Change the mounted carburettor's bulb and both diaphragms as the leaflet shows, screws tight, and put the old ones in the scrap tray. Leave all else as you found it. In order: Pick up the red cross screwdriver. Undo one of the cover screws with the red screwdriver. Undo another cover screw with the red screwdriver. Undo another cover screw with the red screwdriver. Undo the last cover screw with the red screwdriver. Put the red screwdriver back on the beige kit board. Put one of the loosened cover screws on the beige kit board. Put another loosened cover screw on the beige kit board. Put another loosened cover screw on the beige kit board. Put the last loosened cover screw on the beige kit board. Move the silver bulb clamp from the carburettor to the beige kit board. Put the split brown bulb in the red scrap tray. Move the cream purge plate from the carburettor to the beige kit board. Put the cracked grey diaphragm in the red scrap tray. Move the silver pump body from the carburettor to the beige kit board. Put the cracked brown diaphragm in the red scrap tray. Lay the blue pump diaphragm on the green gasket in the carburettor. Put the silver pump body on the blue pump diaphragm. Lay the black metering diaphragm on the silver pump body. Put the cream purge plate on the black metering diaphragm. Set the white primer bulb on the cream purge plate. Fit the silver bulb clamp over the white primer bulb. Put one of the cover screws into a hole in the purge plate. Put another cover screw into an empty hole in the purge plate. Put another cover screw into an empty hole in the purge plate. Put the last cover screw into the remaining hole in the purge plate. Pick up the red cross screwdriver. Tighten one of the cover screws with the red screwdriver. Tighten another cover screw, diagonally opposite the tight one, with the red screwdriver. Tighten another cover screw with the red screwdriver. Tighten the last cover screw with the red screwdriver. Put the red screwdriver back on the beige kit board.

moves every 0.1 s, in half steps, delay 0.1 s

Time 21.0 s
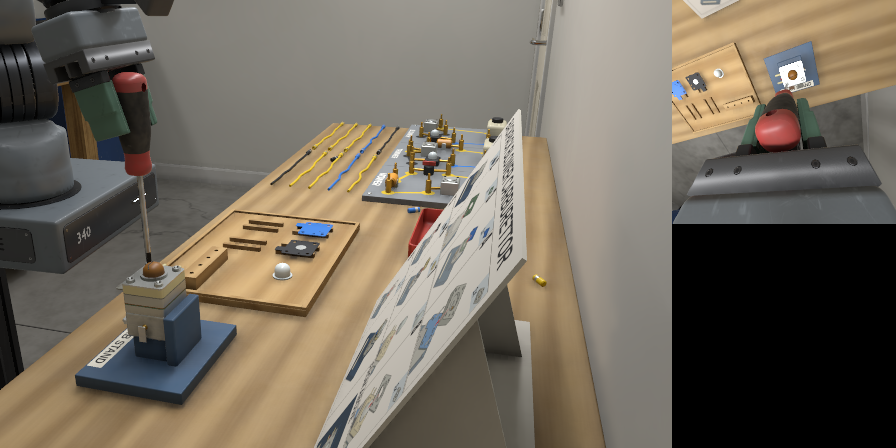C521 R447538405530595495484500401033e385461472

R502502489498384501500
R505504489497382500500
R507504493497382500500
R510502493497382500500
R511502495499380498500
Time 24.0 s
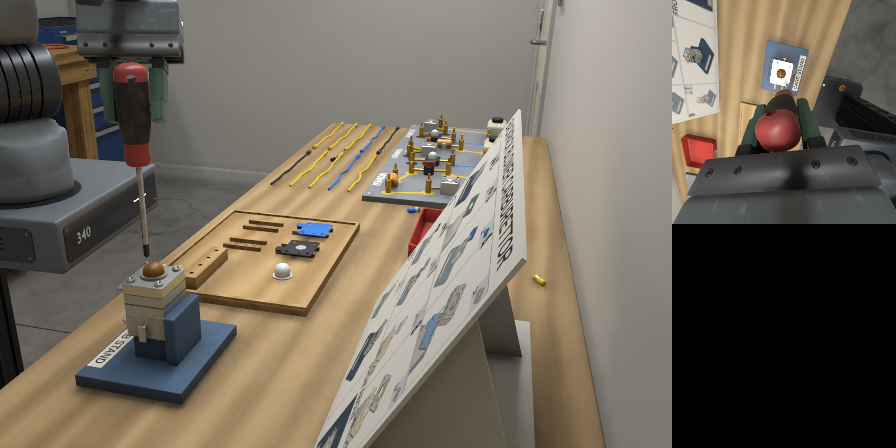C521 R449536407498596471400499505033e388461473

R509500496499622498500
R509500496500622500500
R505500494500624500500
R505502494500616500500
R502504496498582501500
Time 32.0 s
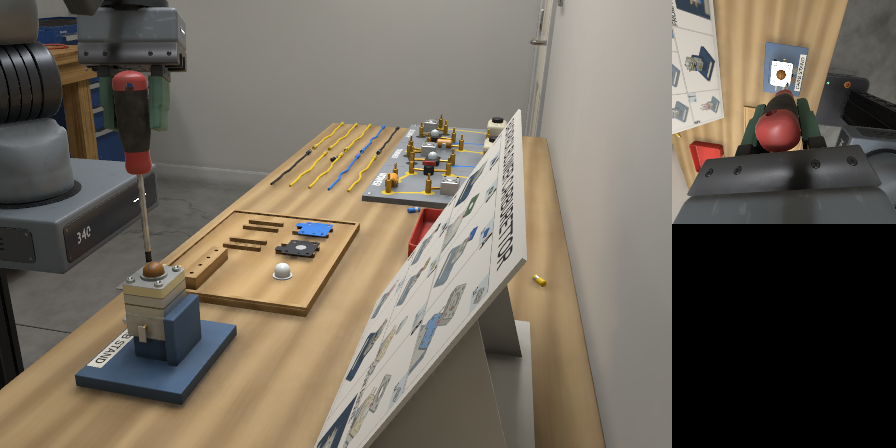C521 R448538407510595472404502473033e385461475

R494502495500400503500
R495502493500404503500
R494504492500402503500
R496504491500396503500
R499502491498394504500
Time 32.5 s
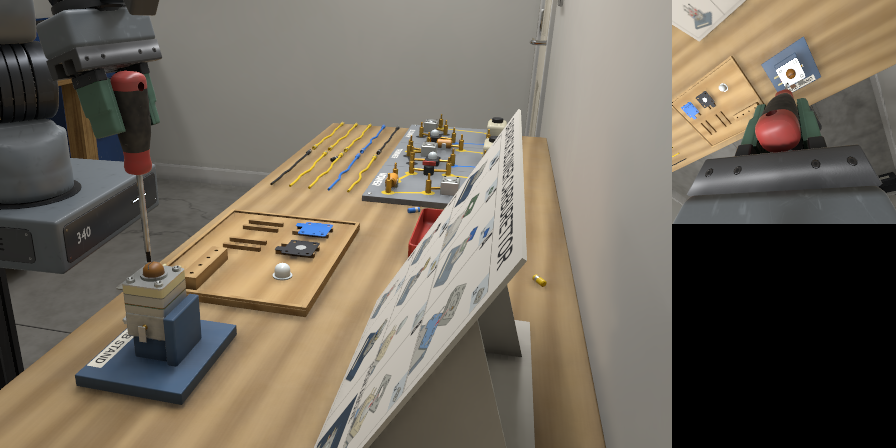C521 R447538406529595490463502407033e384461474

R502502489497390502500
R503502490498384501500
R505502489498380501500
R507502493497382500500
R510502493499382498500
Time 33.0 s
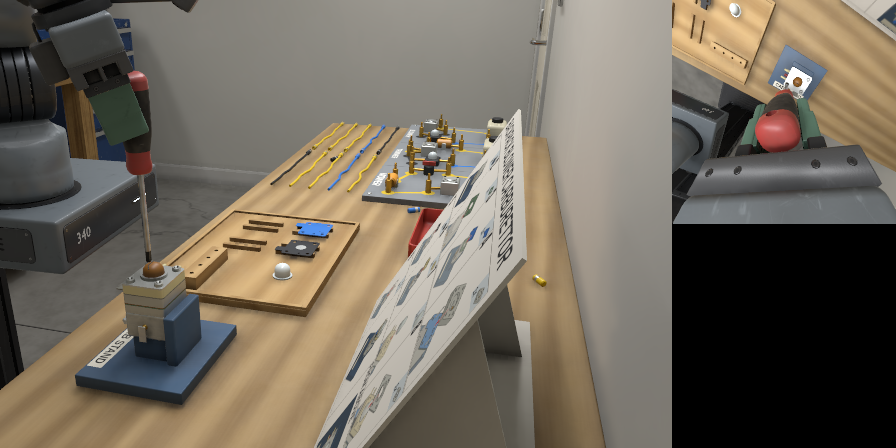C521 R448538404523595519561501421033e392464461

R511502495499382498500
R510502498499382498500
R510502500498380497500
R508502501500382497500
R507500503500390497500
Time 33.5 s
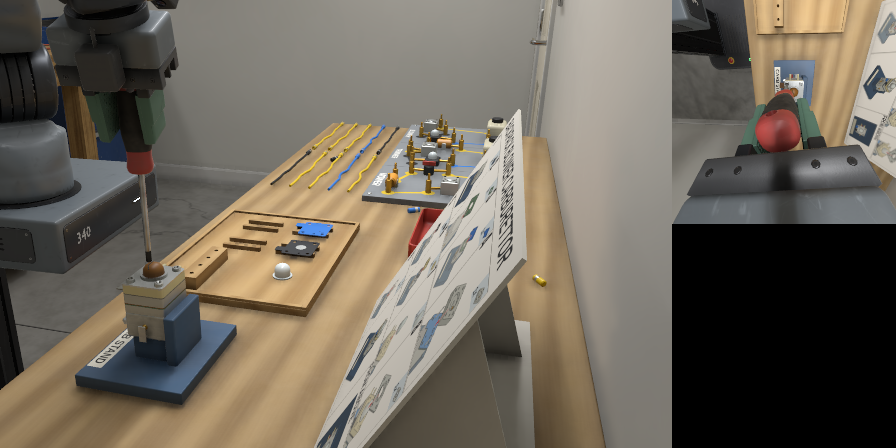C521 R450538403495596529599501515033e401469452

R504492502500428497500
R501484502502480499500
R496486501502544499500
R492494499500594500500
R490498500500618500500
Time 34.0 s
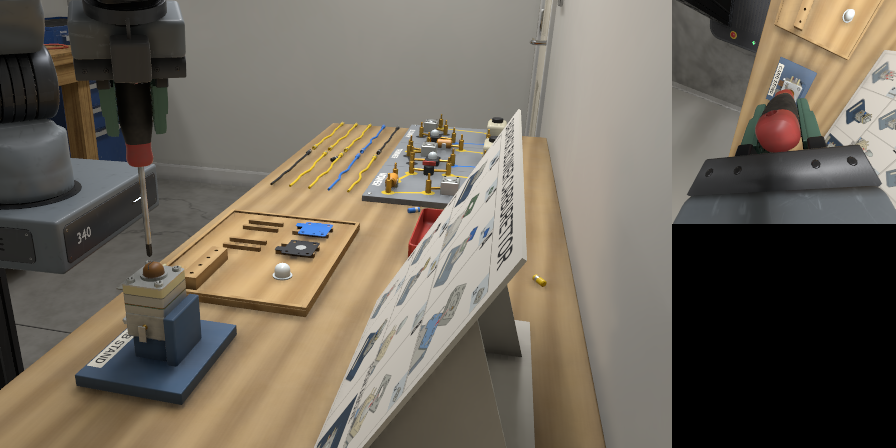C521 R449536403496595530599500514033e400469453

R491498501500622500500
R492498503498622501500
R493498505500620503500
R495498506500620500500
R495500506500622500500
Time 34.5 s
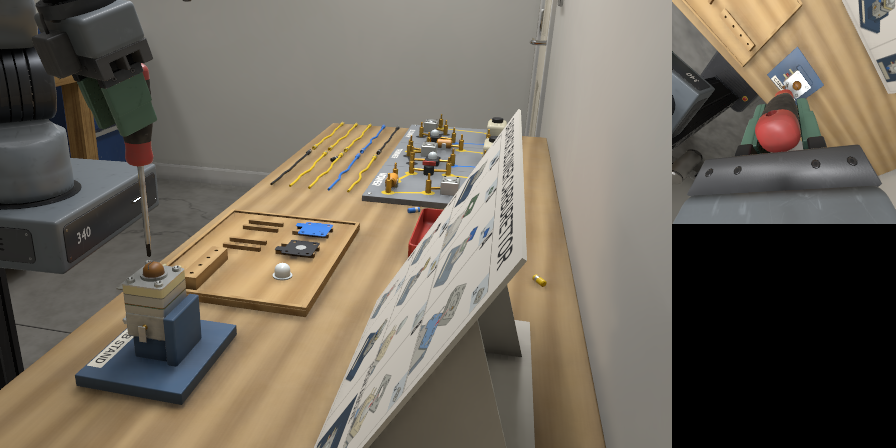C521 R448536404525596516556500417033e390463463

R496500508500620500500
R499498508501620502500
R501498509500616500500
R503500508500610500500
R505500507500604500500
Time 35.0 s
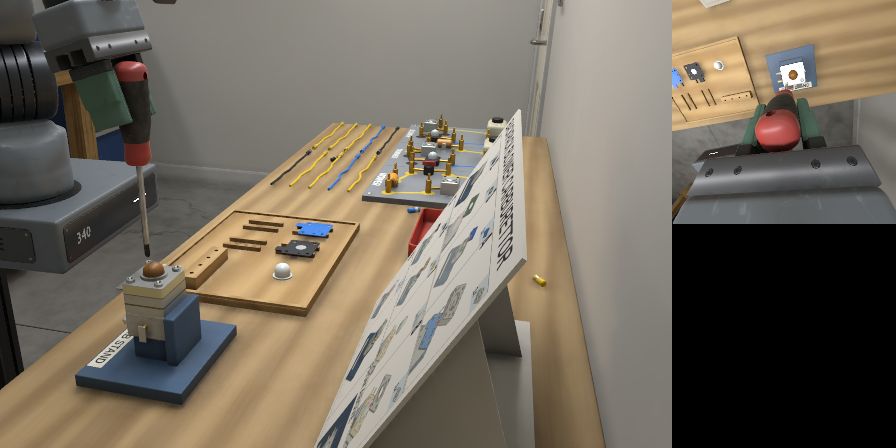C521 R447536406527595487456500410033e383461475

R506500505502604499500
R506498505502602499500
R505498504500604500500
R507500503500606500500
R510500500500612500500
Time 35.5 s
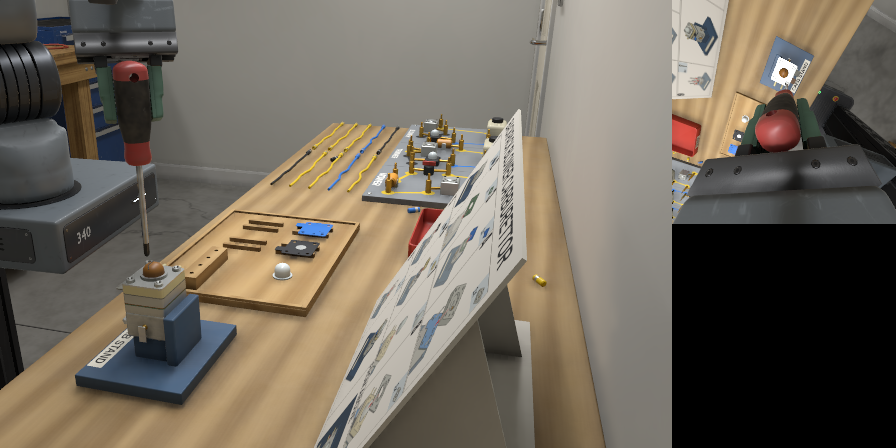C521 R449536407505596471402500482033e386461475

R509500499500620500500
R508500497500622500500
R507500495499622498500
R505500494497622500500
R505500494498616501500
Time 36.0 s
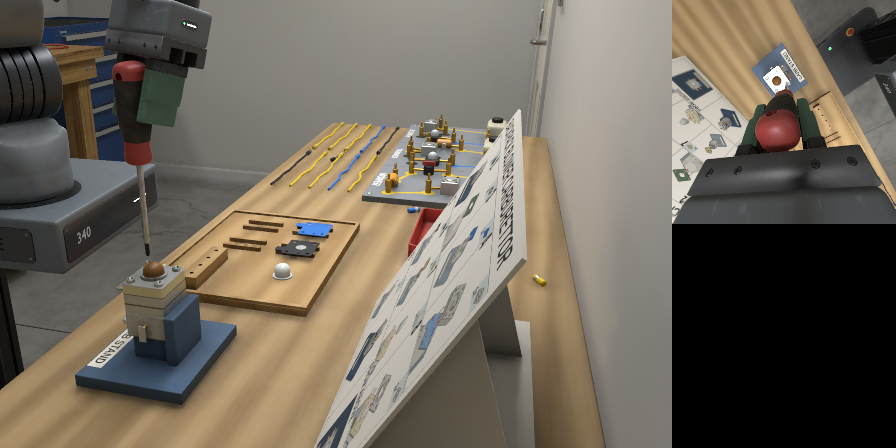C521 R451536406477596481438500578033e398464466

R504502495500588500500
R500506497500552500500
R498510501
R501514502500498500500
R501512502500470500500
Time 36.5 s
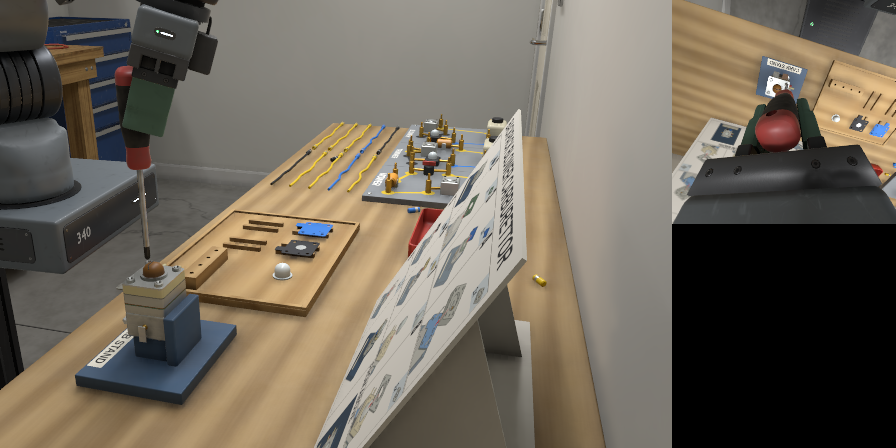C521 R451538406471595493477500597033e403467461

R498504504500452500500
R498502504500462500500
hold
hold
hold
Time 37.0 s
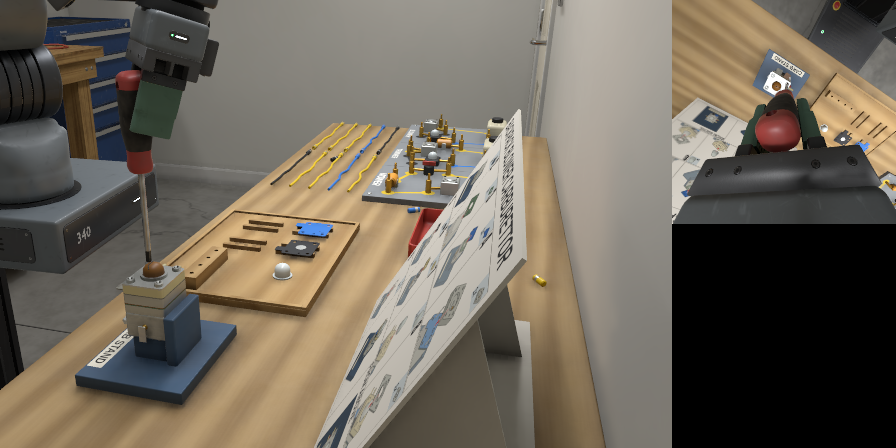C521 R451538406474595486454501589033e401465463

R495502503502452499500
R493502507502406499500
R490502507500384500500
R491502504501382502500
R490502500502382503500
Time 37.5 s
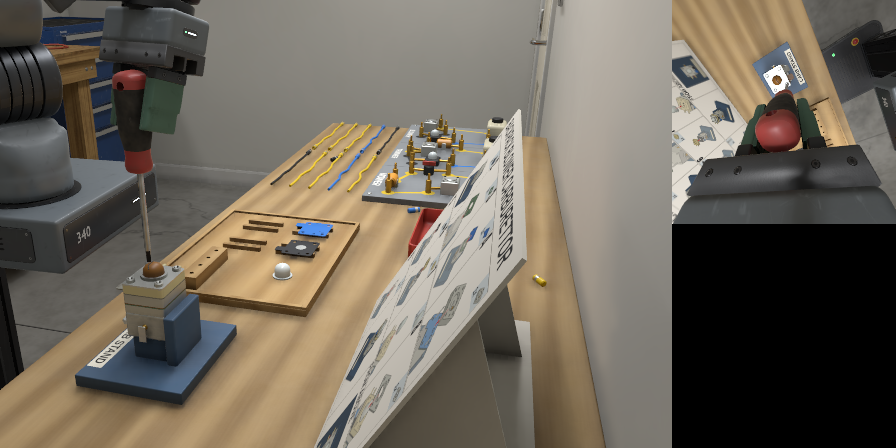C521 R450538408492595471406502533033e391462471

R490502500502384503500
R490502497500390503500
R492502496500398503500
R493502493500400503500
R494502492500402503500
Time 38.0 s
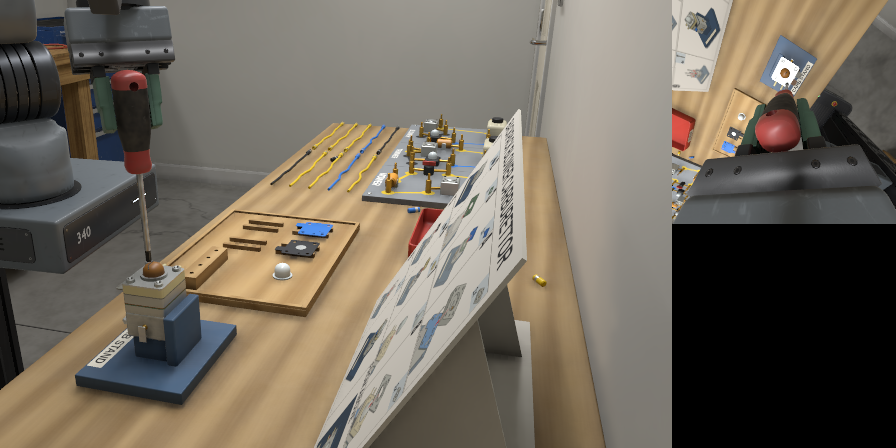C521 R448538407519595476420502440033e383461476

R496502491500400503500
R499502491498396504500
R499502491498394504500
R500502490498390501500
R502502489498386501500
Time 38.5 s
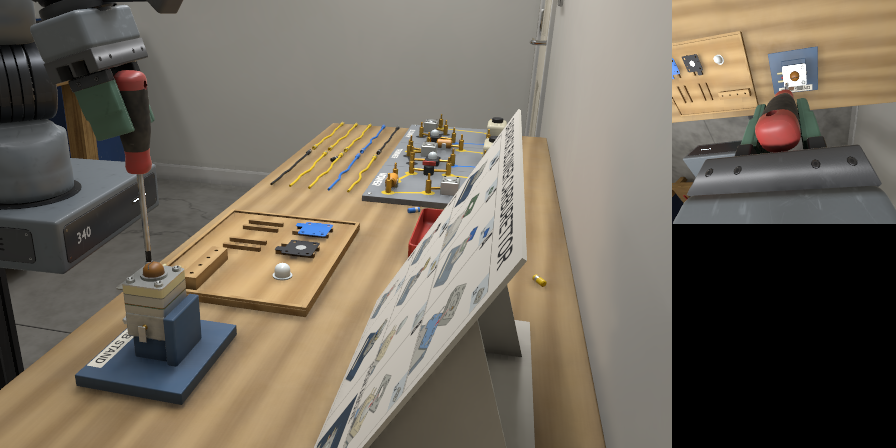C521 R447538405530595502502501400033e386462469

R505502489498382501500
R507502493497382500500
R510502493497380500500
R511502495497382500500
R510502498499382498500
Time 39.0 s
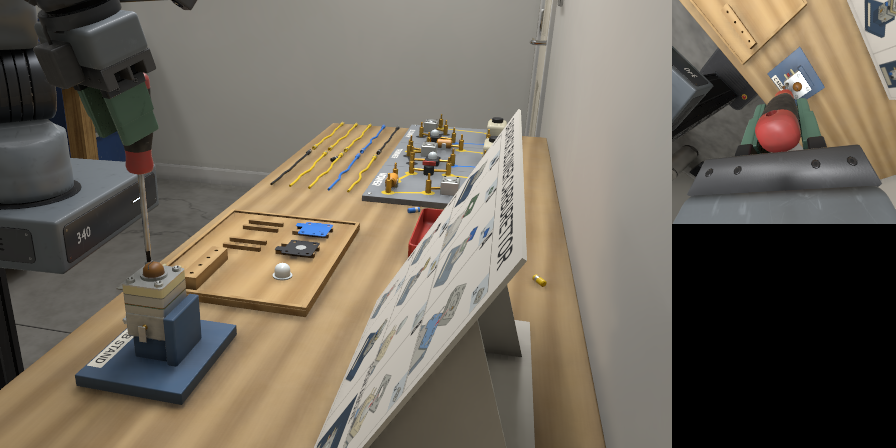C521 R449538403513595527588501453033e396466456

R510502500499382496500
R508502501500380497500
R507500503500388497500
R504492502502428499500
R501484502500480500500
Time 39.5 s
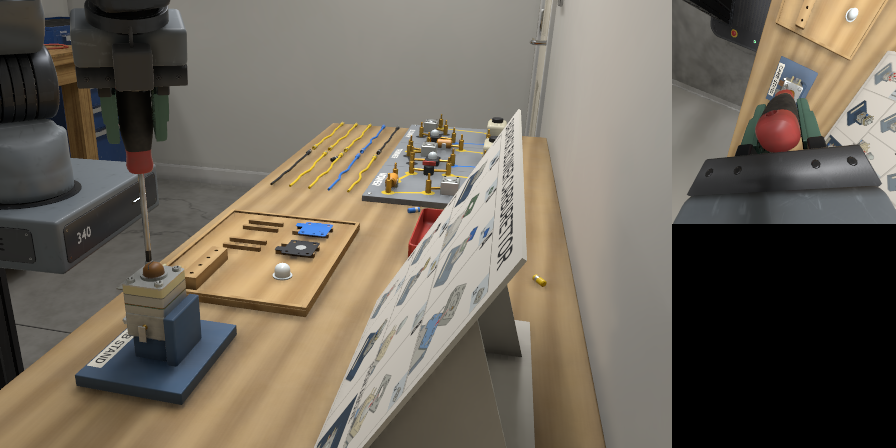C521 R450537403487595527590500544033e403470452

R497486500500546500500
R493492497500594500500
R490498500500618500500
R490498502500620500500
R493498505500620500500
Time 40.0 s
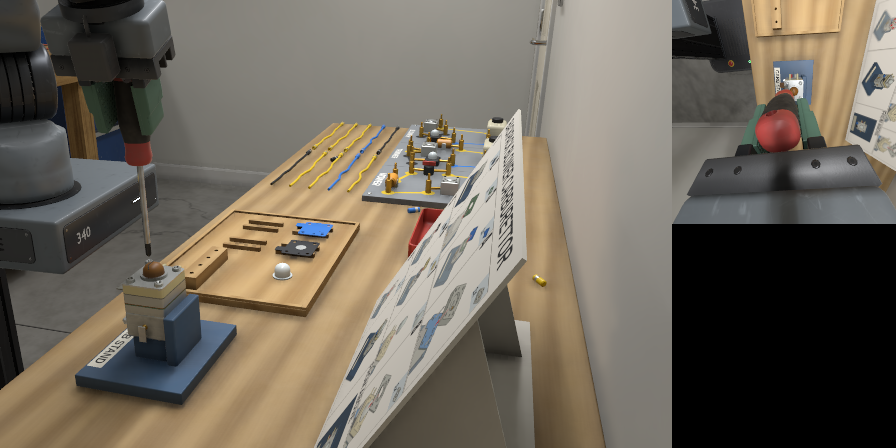C521 R449536403509595528595500470033e396467456

R493500505500620500500
R495500506500620500500
R495498506501622502500
R496498508501622502500
R499500508498618501500
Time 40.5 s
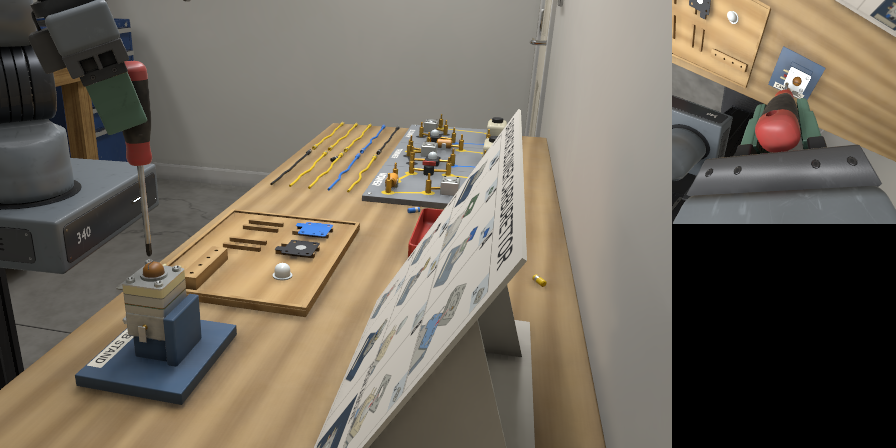C521 R447536405530595505516500401033e387462469

R501500509498616501500
R503498508500610500500
R505498507502604499500
R505500507502602499500
R506500505500602500500
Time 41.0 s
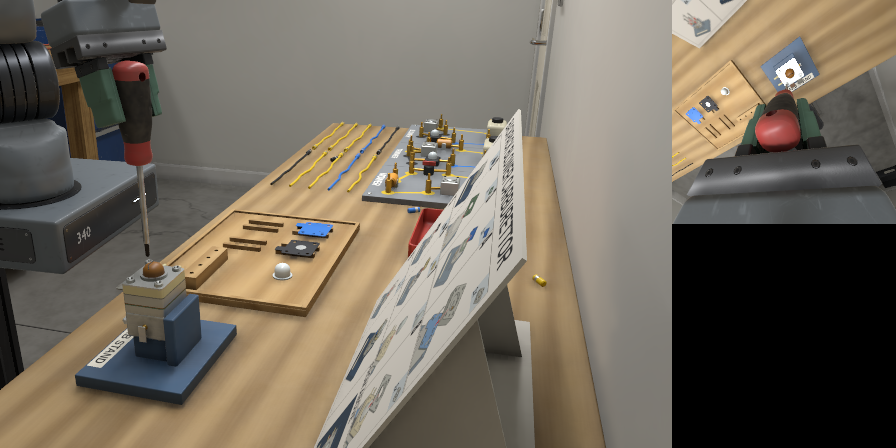C521 R448536407520595478427500432033e383461476

R507500503500604500500
R507498503500606500500
R508498501500614500500
R509500499499620498500
R509502496499622498500
